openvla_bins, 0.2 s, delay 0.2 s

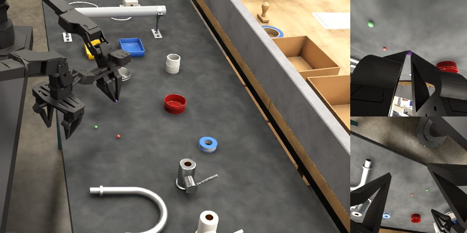R -298 31 1309, -9 78 61, -79 -43 43, 66. L -181 -58 1547, 31 91 28, 64 -42 65, 8. Camera 977, 9 -79 -61

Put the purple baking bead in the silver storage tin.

128 128 128 128 128 128 254 129 107 157 130 117 120 16
